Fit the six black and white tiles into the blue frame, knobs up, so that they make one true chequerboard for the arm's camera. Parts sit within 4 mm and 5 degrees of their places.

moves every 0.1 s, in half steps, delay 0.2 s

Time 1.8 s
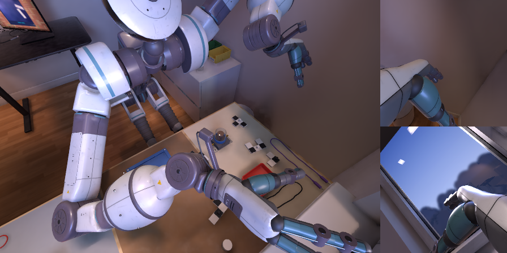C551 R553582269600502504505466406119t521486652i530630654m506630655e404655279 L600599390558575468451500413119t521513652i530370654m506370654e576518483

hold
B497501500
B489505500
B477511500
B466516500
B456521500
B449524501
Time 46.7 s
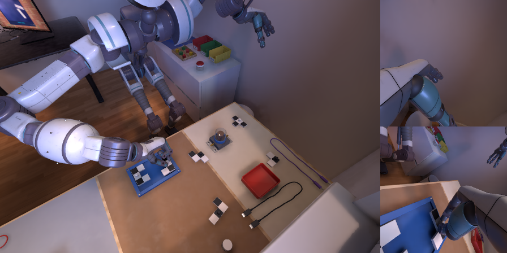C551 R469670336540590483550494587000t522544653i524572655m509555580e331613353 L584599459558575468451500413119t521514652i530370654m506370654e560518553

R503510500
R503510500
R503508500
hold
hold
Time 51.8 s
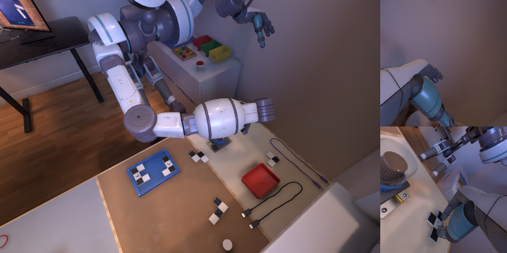C551 R557672398530591529437496578005t521539653i524576655m508554592e452625351 L584599459558575468451500413119t521514652i530370654m506370654e560518553

R500500500t500504500i500494500
Rt500499500i501493500
Rt501503499i501496498
Rt501507498i501493497m501500496
Rt501509497i501495497
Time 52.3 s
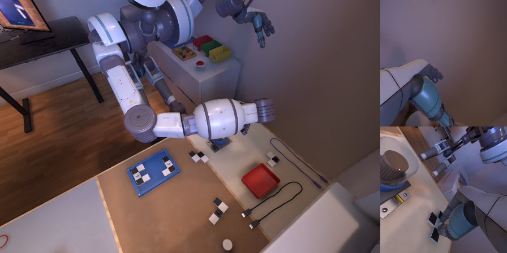C551 R557672397530591529437496578001t521540654i524569656m508554592e452625351 L584599459558575468451500413119t521514652i530370654m506370654e560518553

Rt501509498i501493498m500500496
Rt501507498m500500496
Rm500500496
R500496500
R500492500m500500496
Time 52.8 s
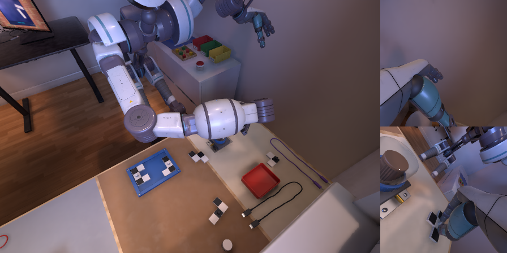C551 R557672397530591529437496578000t521542653i524570655m509554586e452625352 L584599459558575468451500413119t521514652i530370654m506370654e560518553

R500484500
R500478500m500500496
R500476500
R500480500
R500488500m500501499
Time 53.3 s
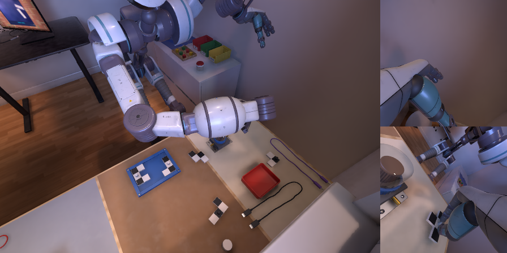C551 R557669397530591529437496578000t521542653i524570655m509554581e452624351 L584599459558575468451500413119t521514652i530370654m506370654e560518553

hold
hold
R500484500500508500500
R497466500500518500500e480482485
R493450498500528500500e466476476
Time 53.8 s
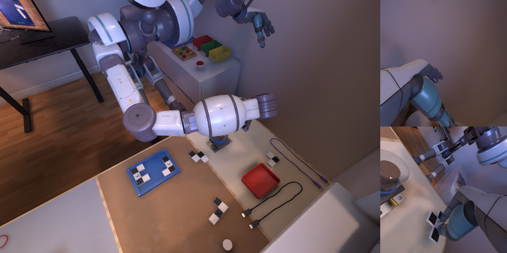C551 R557666398530591528439496579000t521542653i524570655m509555579e452623351 L584599459558575468451500413119t521514652i530370654m506370654e560518553

R489442496500534500500e453478473
R481442492502538499500e442480469
R474446487502538499500e434480468
R467452481502538499500e425482467
R463456476502540499500e422482470
